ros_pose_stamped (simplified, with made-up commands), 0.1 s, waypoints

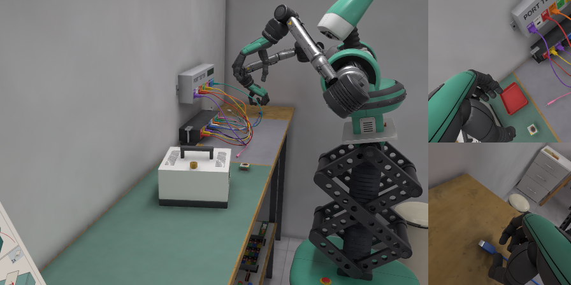R 500 -404 39, 6 -20 -98, -97 -26 0, 7, tips 18 31 106, 18 63 108, 6 43 74, -10 40 66, -21 39 59. L 373 331 308, 0 0 -100, -100 0 0, 61, tips 15 -9 125, 21 -85 126, 4 -85 125, -12 -86 122, -27 -87 110. Base. Camera 54 1741 538, 29 -91 -30, -95 -31 1
right_pose: {position: {x: 0.4997, y: -0.4036, z: 0.0393}, orientation: {x: 0.789, y: -0.605, z: 0.083, w: 0.063}}
right_gripper: {position: 0.0069}
right_thumb: {thumb_x: 0.0177, thumb_y: 0.0312, thumb_z: 0.1062}
right_index: {index_x: 0.0180, index_y: 0.0628, index_z: 0.1077}
right_middle: {middle_x: 0.0063, middle_y: 0.0432, middle_z: 0.0739}
right_ring: {ring_x: -0.0098, ring_y: 0.0403, ring_z: 0.0661}
right_little: {little_x: -0.0214, little_y: 0.0389, little_z: 0.0592}
left_pose: {position: {x: 0.3733, y: 0.3315, z: 0.3076}, orientation: {x: 0.707, y: -0.707, z: 0.000, w: 0.000}}
left_gripper: {position: 0.0606}
left_thumb: {thumb_x: 0.0153, thumb_y: -0.0092, thumb_z: 0.1245}
left_index: {index_x: 0.0209, index_y: -0.0850, index_z: 0.1256}
left_middle: {middle_x: 0.0041, middle_y: -0.0847, middle_z: 0.1253}
left_ring: {ring_x: -0.0124, ring_y: -0.0856, ring_z: 0.1216}
left_little: {little_x: -0.0270, little_y: -0.0871, little_z: 0.1095}
base: {forward: 0.0000, left: 0.0000, turn_left: 0.000}

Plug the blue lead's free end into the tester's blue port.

right_pose: {position: {x: 0.5024, y: -0.4019, z: 0.0278}, orientation: {x: 0.770, y: -0.630, z: 0.080, w: 0.060}}
right_gripper: {position: 0.0068}
right_index: {index_x: 0.0182, index_y: 0.0628, index_z: 0.1077}
right_middle: {middle_x: 0.0062, middle_y: 0.0439, middle_z: 0.0733}
right_ring: {ring_x: -0.0098, ring_y: 0.0405, ring_z: 0.0654}
right_little: {little_x: -0.0208, little_y: 0.0388, little_z: 0.0581}
left_pose: {position: {x: 0.3728, y: 0.3315, z: 0.3077}, orientation: {x: 0.707, y: -0.707, z: 0.000, w: 0.000}}
left_gripper: {position: 0.0607}
left_thumb: {thumb_x: 0.0154, thumb_y: -0.0089, thumb_z: 0.1245}
left_index: {index_x: 0.0209, index_y: -0.0844, index_z: 0.1256}
left_middle: {middle_x: 0.0041, middle_y: -0.0844, middle_z: 0.1253}
left_ring: {ring_x: -0.0124, ring_y: -0.0858, ring_z: 0.1216}
left_little: {little_x: -0.0270, little_y: -0.0872, little_z: 0.1095}
base: {forward: -0.0003, left: 0.0007, turn_left: 0.000}
